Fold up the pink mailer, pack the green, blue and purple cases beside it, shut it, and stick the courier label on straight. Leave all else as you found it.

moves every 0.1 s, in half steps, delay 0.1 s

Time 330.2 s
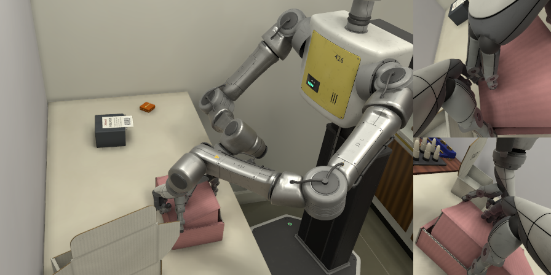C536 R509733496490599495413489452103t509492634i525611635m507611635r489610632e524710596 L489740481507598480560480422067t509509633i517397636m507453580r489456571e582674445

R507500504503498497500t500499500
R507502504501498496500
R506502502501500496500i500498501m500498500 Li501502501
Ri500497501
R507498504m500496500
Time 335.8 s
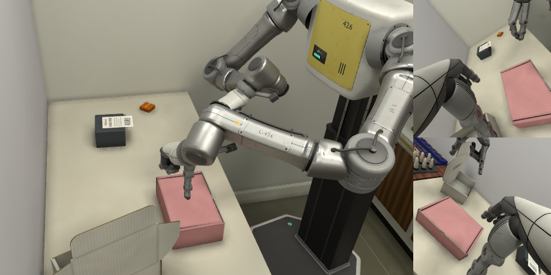C536 R525696530491599495413489452104t509490633i525611635m507613635r489613631e526688619 L494689470496600506553507415073t509510633i516388634m507453580r489456571e593640434

R500470503e500460506 L502468504500502500500e493466507
R503482503e500472506 L502480504e492478506
Re500490503
L501498501
hold
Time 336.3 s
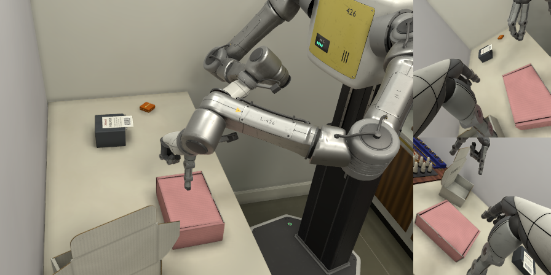C536 R525690530491599495413489452104t509490633i525611635m507613635r489613631e526680620 L494683470496600506552507415073t509510633i516388634m507453580r489456571e593633434

hold
hold
Rm500499500
Ri498501499m499487501r500493501
Ri495501499m498453485r499465497
Ri493502499m499443464r499436470
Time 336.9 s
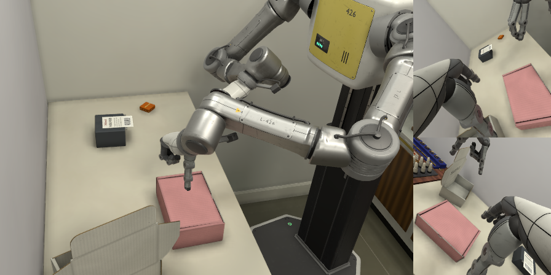C536 R525690530491599495413489452104t509490633i524611635m507612635r489613631e526681620 L494683470496600506552507415073t509510633i516388634m507453580r489456571e593633434

Rm501456452r500445449
Rm501482466r500473448
hold
Ri499500500m501499493r501499490
Rm501500495r501500497
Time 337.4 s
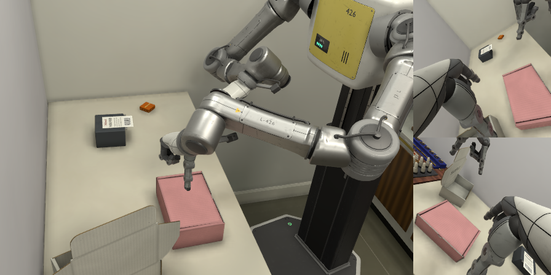C536 R525690530491599495413489452073t509490633i517612634m506547585r488544574e526681620 L494683470496600506552507415073t509510633i516388634m507453580r489456571e593633434

R490506518499500504500t501505501i500497501 L504506501t500496501i500503501
R463520550495504514500t501508501i500494501 L507524501t501493501i500506501
R442532577493508520500t502510501i500491501 L510538504499502499500t501491500i500509501
R437536586491508522500t502510500i500490500e506478626 L510544506499504499500t502490500i500510500
R437538586492508525500t502509500i500490500e512470623 L510544504t502490500i500510500
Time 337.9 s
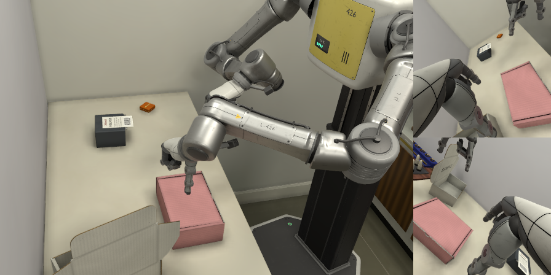C536 R517694538482598492413480455061t510498634i517605636m507547580r489544571e526680634 L495688469496600506552507415062t510503634i516395636m507453580r489456571e594635435

R440538583492508525500t502509500i500490500e520468614 L510542501500502500500t502490500i500510500
R440538580492508525500t502509500i500490500e525466605 L511544499500504500500t502490500i500510500
R438538582492508525500t502510500i500490500e527466593 L511544499t502490500i500510500
R438536582491508522500t502509500i500490500e526466582 L511542499499502501500t502490500i500510500
R438538582491508522500t502509500i500490500e527468569 L511544502497504500500t502491500i500510500
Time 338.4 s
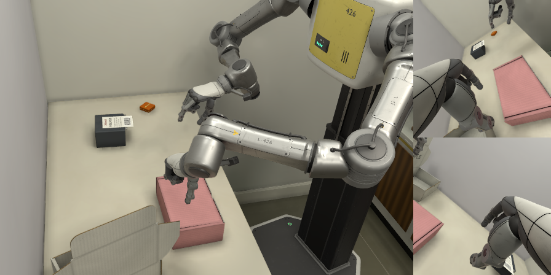C536 R500703558462592487416460463040t512512634i517590636m507547580r489544571e532671665 L497699470497600506549506413040t512488634i516410636m507453580r489456571e595641437

R438538582492508525500t501508500i499489500e525472557 L510542501t501492500i500511500
R438538582492508525500t501507500i500494500e521476545 L511542499500502500500t501493500i500511500
R438538579490508523500t499499499i500496499e519482533 L511544499500504500500t501493500i500506500
R438536579490508523500t501514497i502482496m500500498r500500498e515486522 L511544499t500499500i500504499
R438538579493508523500t500501500i500499500m499500500r500499500e511492515 L510534501t501485496i502518495m500500498r500500498
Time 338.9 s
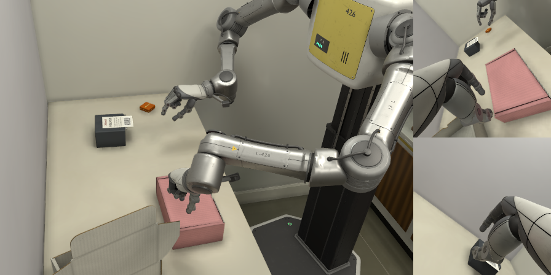C536 R481714581442580484425440473021t514524634i516575636m507547580r489544571e538663680 L499712470497600505547506412019t514475634i516427636m507453580r489456571e595647439

R437538580493510523500t500502501r500500501e506500505 L507516498t500499500i500501500m500500501r500501500
R438538579490510523500m500500501r500500501e503506497 L504502498500502500500t500500501i500498501m500500501r500500501
R438536579490508523500e499512489 Li499491502r500500501
R451528564494506519500e496512486
R476512533498504509500
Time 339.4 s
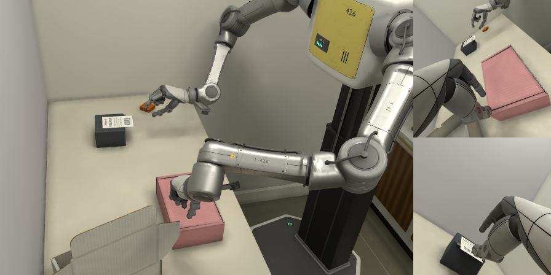C536 R461725604423562483440422486016t515528634i517574635m507547580r489543571e540663682 L500718470497600505545506411012t515470634i517431635m507453580r489457571e595649441

hold
hold
hold
hold
hold
